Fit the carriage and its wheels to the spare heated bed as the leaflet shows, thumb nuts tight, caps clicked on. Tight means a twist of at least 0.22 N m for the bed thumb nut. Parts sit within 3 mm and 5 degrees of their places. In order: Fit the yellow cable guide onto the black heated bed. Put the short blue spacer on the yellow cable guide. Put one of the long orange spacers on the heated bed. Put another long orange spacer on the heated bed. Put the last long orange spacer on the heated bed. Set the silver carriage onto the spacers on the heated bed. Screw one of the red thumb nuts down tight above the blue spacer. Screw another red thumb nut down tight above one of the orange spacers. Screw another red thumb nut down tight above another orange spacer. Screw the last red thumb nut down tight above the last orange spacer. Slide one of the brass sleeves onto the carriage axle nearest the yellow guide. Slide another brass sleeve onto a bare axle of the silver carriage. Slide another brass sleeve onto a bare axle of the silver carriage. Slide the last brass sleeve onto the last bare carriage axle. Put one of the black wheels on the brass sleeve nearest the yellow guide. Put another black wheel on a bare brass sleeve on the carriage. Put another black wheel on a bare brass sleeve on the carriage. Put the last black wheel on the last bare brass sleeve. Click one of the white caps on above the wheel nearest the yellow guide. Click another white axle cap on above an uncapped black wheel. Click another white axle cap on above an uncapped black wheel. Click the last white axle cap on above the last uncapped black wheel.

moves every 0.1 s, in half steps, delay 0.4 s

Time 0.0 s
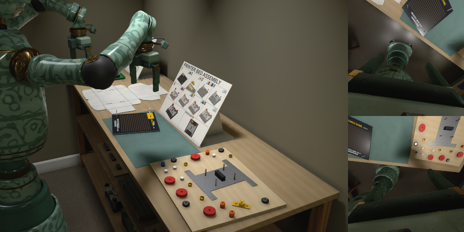C525 R472611533500600500570500429110e446577470 L399610601501600501571500429110e345548648

hold
L497500528500492500500
L495500569500480500500
R498498501 L491500599500472500500
L486498605500470500500
L479498603500470500500
L475500601501470502500
L468500599501470502500
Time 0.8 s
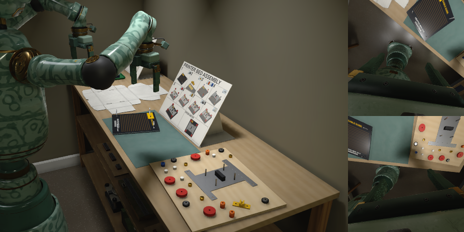C525 R472611533500600500570500429110e446577470 L398610613501600500579500439110e339549654

L464498597502470499500
L457498595502472499500
L451500592501472502500
L447500590501470502500
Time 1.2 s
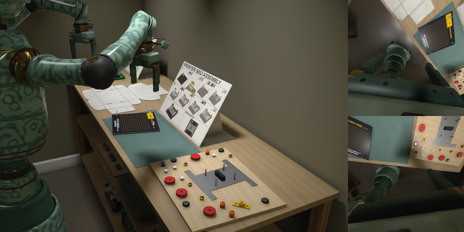C525 R472611533500600500570500429110e446577470 L393610636500600500591500458110e326550663

L445498587501470502500
L438498585501470502500
L431498580501470502500e429518514
L427500575503470500500
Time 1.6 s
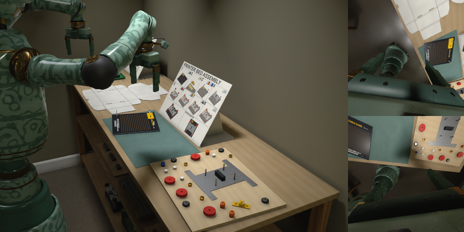C525 R472611533500600500570500429110e446577470 L382610656501600500598499479110e311552669

L425500572503470500500
L443498550501478502500
L474498522
hold
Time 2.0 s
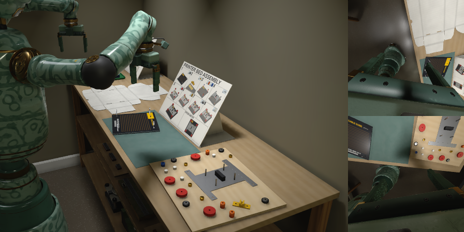C525 R472611533500600500570500429110e446577470 L368610673501600501600499502110e295556672

hold
L499500498500500500500
R497498500
L500498500 B500499501
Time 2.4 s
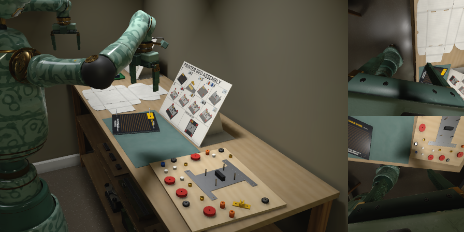C525 R472611533500600500570500429110e446577470 L360610680500600501599500512110e289558672

B501492509
B503479523
B505467537
B506459546
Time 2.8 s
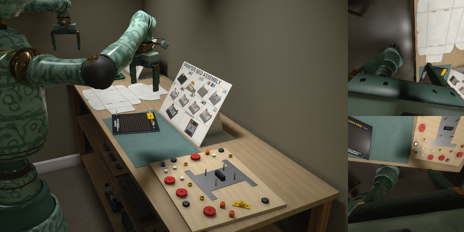C525 R472611534500600499571500429110e446577470 L360610680500600501599500512110e289558672

B506456549
B506458547
B505465540
B504476527
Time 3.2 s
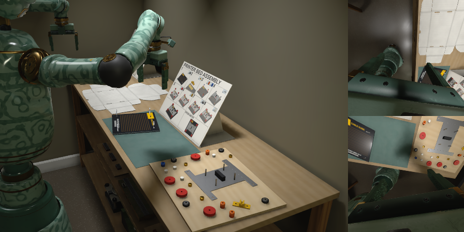C525 R483611540500600500577500436110e463577474 L358610675500600501598500522110e287558660

B502488512
hold
L494500499
hold
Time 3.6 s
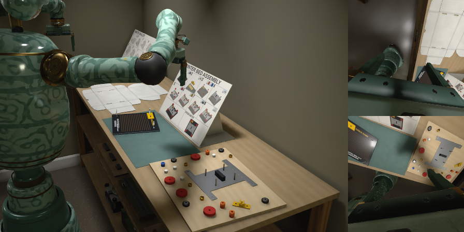C525 R496611549500600500584500446110e483577482 L355610668500600501594500533110e286558645

hold
hold
hold
hold
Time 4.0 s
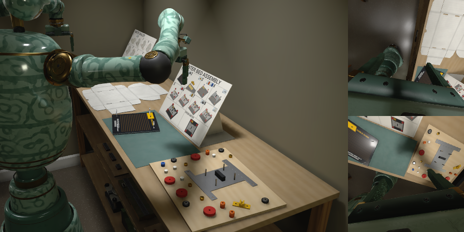C525 R496611550500600499584500446110e484577482 L355610668500600501594500533110e287558645

R500504500 L500504500
R500518500e505528506 L500518500e501516504
R501534502e508552509 L500534500e501532507
R501548502498500501500e508562506 L501548502e500544510
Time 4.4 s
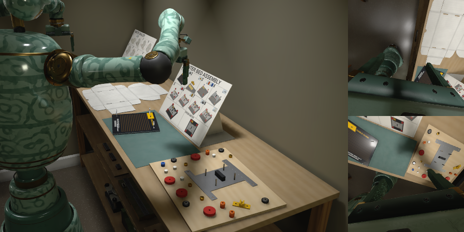C525 R496611550500600499584500446110e484577482 L355610668500600501594500533110e287558645

R501546502e507558505 L501546502e499544508
R500544500e505558503 L500544500498500501500e499544508
R499544498e505558503 L499544498e499546508
R499544498e505558503 L499542498500500500500e496546508
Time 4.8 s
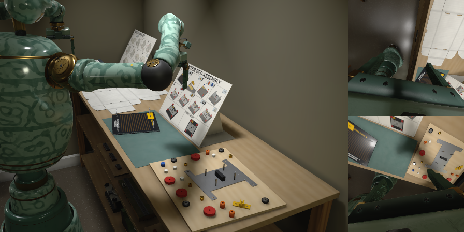C525 R496618550500600499584500446110e485586483 L355617669500600501594500533110e287564646

R499540498e505556503 L499540498e495546509
R499532498e504552505 L499530498e495542507
R499518498502500499500e503536503 L497516497e495528504
R499504498
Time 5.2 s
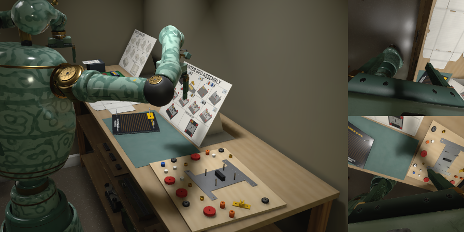C525 R496628550500600499584500446110e487599484 L355627669499600500594500533110e286574648

R497498497 L499496498502500499500
hold
hold
hold
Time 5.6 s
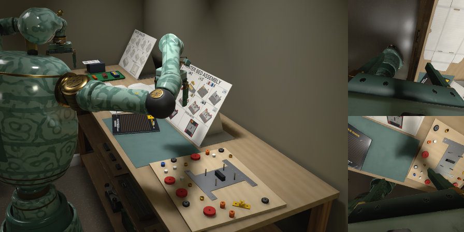C525 R496632550500600500584500446110e487607484 L355631668500600501594500533110e286580649

hold
R500500500 L499500498
R500502503503502500500
R501504504504504499500
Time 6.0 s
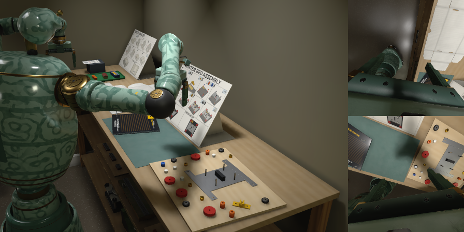C525 R496632550500600500584500446110e487606484 L355631668500600501594499533110e285580649

R504504507504506499500
R505506512507508499500
R507508515510508497500
R510508518512508495500
R512506521516510494500
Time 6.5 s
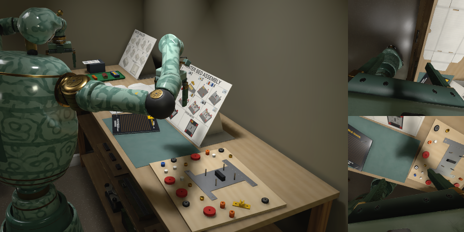C525 R496633550500600502583500445110e487607484 L355631668500600501594499533110e285580649

R517506527519510492500
R523506531522508489500
R529504535525508487500
R536498540527506483500
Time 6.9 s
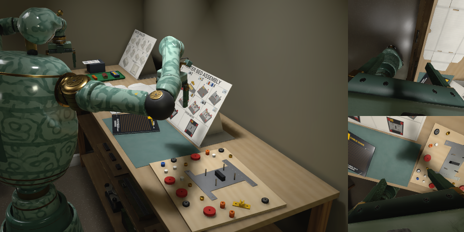C525 R498634554503600509580503440110e486607483 L355631668500600501594499533110e285580649

R543492542529504479500
R548486546532500473500
R552478548534498466500
R554466546535494461500e490502482
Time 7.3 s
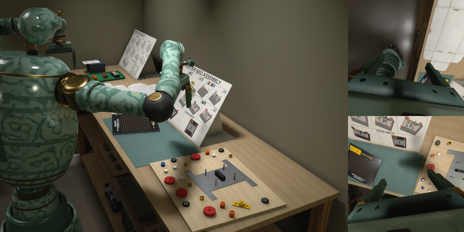C525 R504636561512596525576507435110e486608481 L355631668500600501594499533110e285580649

R555454545536490455500e488498479 Le502496499
R553442545536486449500e486500480
R546432543535480442500e485502481
R535420539532476435500e485500481
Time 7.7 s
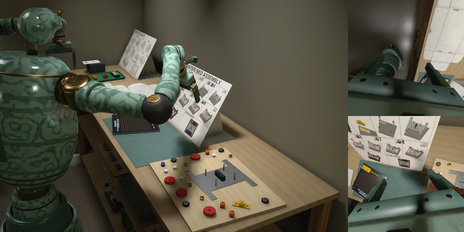C525 R514632572531583546578505437110e484609479 L355631668500600501594499533110e285580649

R521412532528474430500e485498479
R508408525523470424500e485498479
R496408517518468418500e482492478
R484414506511468413500
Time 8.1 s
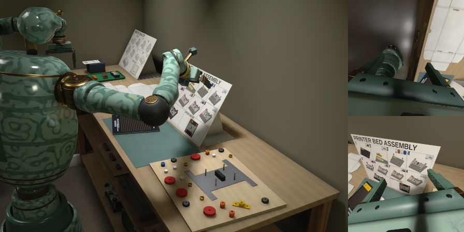C525 R525620581551553568584488447110e482609475 L355631668500600501594499533110e285579649

R475428495503470409500
R470444486495470406500
R468464477486472405500
R467484470478474407500
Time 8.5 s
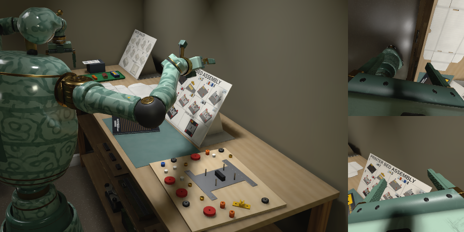C525 R527601586551512585576448461110e479608470 L355631668500600501594499533110e285579649

R466508466471476408500e473480473
R465532461463474411500e474490475
R470554455457472419500e474484478
R477574447450472424500
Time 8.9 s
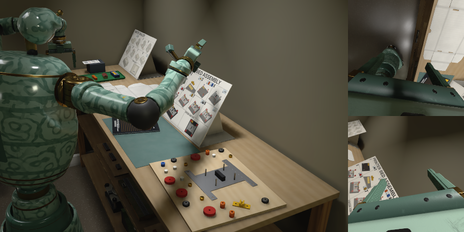C525 R520591583531489595530407480110e473604465 L355631668500600501594499533110e285579649

R485584437447472430500
R491590427442470439500e476474486
R498592413438470447500e477476488
R504590401437472456500e477474488
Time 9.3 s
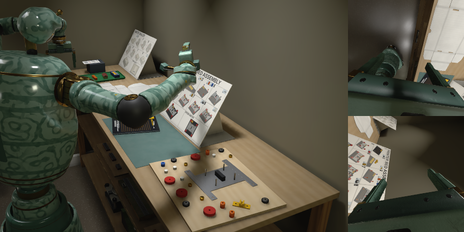C525 R513599574508506599469405508110e467600459 L355631668500600501594499533110e285579649

R509580391438476463500e477470491
R511570385439478470500e479470494
R511560382440480477500e482472497
R510546380442484483500e483472498
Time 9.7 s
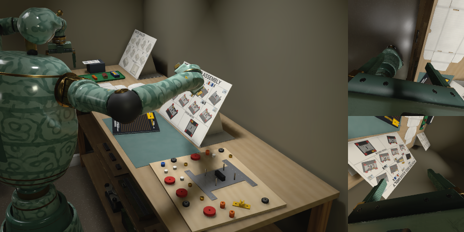C525 R512619557498546589428437531110e462595456 L355631668500600501594499533110e285579649

R510532380443486487500e484474500
R508520387448488491500e487474500
R507510396454492494500e487476500
R504504404459496497500e488478502
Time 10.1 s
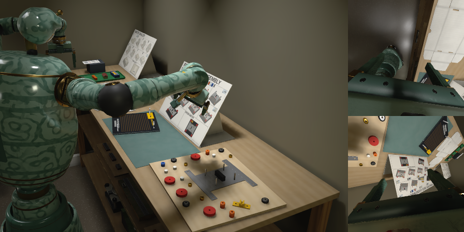C525 R514633533499580561413470539110e457589455 L355631668500600501594499533110e285579649

R500498415463498499500e490482503
R500492428467498501500e493484504
R499490439473500502500e494484502
R498492450478500502500e494486502
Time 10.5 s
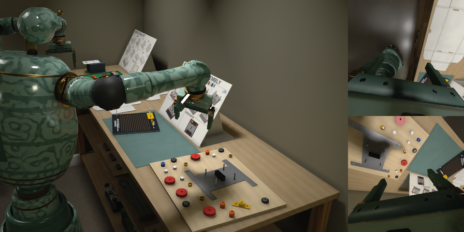C525 R515637509501596529409489539110e454585454 L355631668500600501594499533110e285579649

R498492460484500500500e496490501
R500494474489500499500e496494501
R499496486493500501500e498496501
hold
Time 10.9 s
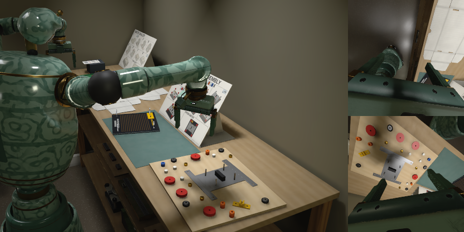C525 R515636496500600509408497540110e452582454 L355631668500600501594499533110e285579649

hold
hold
hold
hold
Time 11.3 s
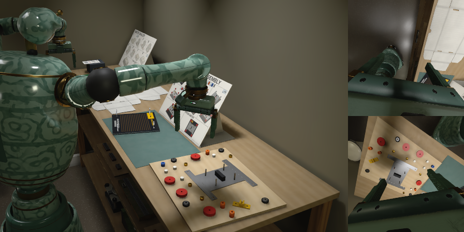C525 R515635489500600500408500540110e451581455 L355631668500600501594499533110e285579649

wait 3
R508520494500516500500
R518544488500532500460
R529566481500548500460
R536578478500562500460
R539582475499568498468e528548500
R542580473499568498500
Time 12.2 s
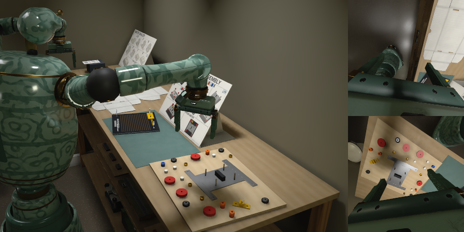C525 R516638489500600500412500547110e453583455 L355631668500600501594499533110e285579649

R548578471500568497500
R553574467499570498500
R559566464500570500500
R563556461500568500500
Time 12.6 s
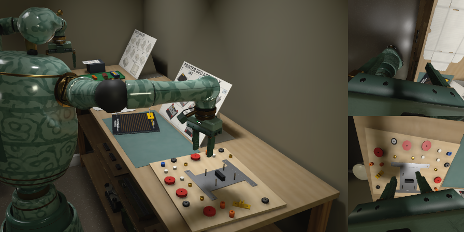C525 R524655484500600500442500581042e459592455 L355631668500600501594499533110e285579649

R568540457499566498500e546540537
R570524456499562498500
R559512462499548498500
R544504472499532498500
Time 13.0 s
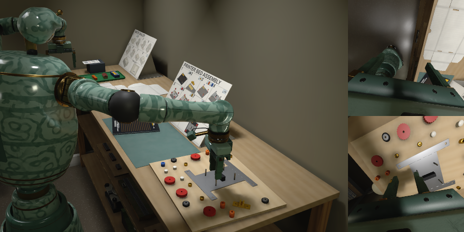C525 R536670477499600501490499599042e469600461 L355631668500600501594499533110e285579649

R524500485497516497500
R508498494
hold
hold
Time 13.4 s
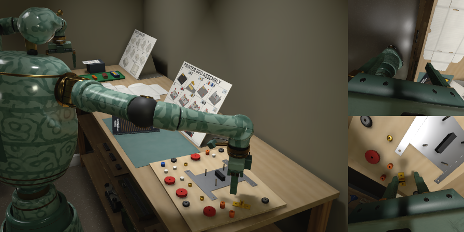C525 R549675468499600501530500596042e479607471 L355631668500600501594499533110e285579649

B500499500
B497495500
B493490500
B492487500
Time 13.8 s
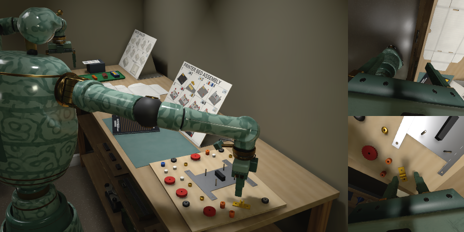C525 R551675467500600500534500594042e479607471 L355631668500600501594499533110e285579649

B495491500
hold
R498496507500500500500
hold
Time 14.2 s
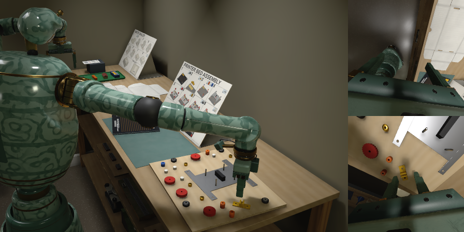C525 R552675464501600499534500594042e481607468 L356631665500600501594499533110e287579645

hold
hold
hold
hold
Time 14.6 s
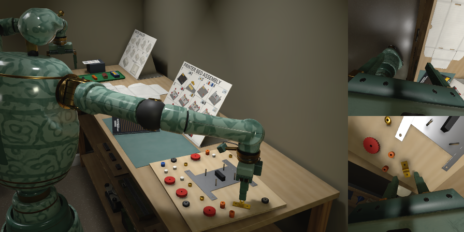C525 R553675463500600500534500594042e482608467 L357632664500600501594499534110e288579644

hold
hold
hold
hold
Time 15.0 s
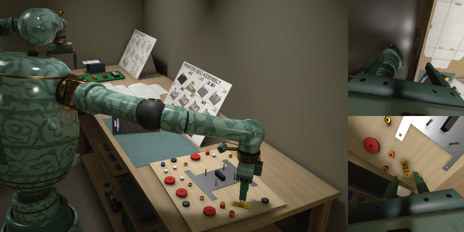C525 R553675462500600500534500594042e482608467 L357631664500600501594499533110e288579644

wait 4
R496516501500500500490
R494532502500498500500
R497540503
R500540500
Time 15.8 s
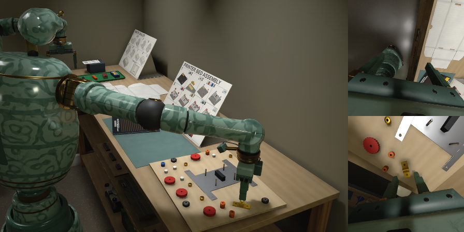C525 R553675462500600500534500594042e482608467 L357631664500600501594499533110e288579644

R499532498
R499522498
hold
hold
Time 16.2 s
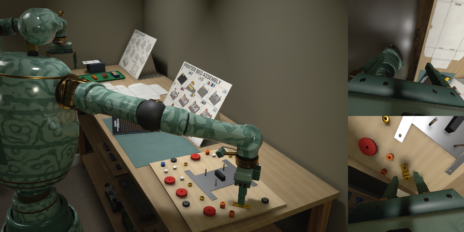C525 R553682463500600500533500594042e483609468 L357631664500600501594499533110e288579644

hold
R500500500500500500468
hold
hold
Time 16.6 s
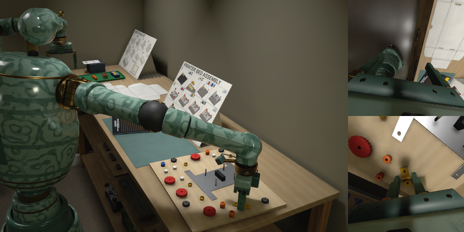C525 R553686463500600500533500594032e483610469 L357631664500600501594499533110e288579644

hold
hold
hold
R500474500500498500500
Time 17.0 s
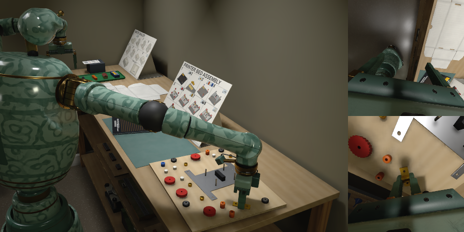C525 R553686463500600500533500594019e483610469 L357631664500600501594499533110e288579644

R497448505500494500500
R485436526500486500500
R475438552500476500500
R464460576500470500500
R457486592501468502500e479492478
R454498598501468502500
